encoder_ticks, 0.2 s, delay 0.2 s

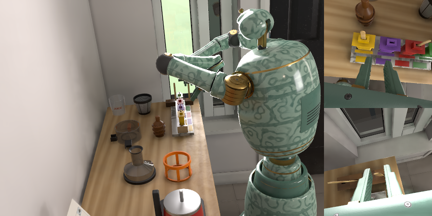R joints 112 1 -111 75 -144 111 86, 620 -61 133, 41 -44 -80, -73 -69 0, 23. L joints 122 21 -105 131 -145 125 102, 429 125 175, 44 34 -83, 61 -79 0, 23. Torso joints 225. Base. Camera -739 1445 1040, 65 -61 -46, -72 -69 -10
3322,2060,783,2898,411,3307,3021,23,3436,2284,850,3542,403,3468,3213,23,225,0,0,2048

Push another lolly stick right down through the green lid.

3348,2061,789,2904,425,3322,3006,8,3437,2284,850,3544,403,3468,3214,23,225,0,0,2048
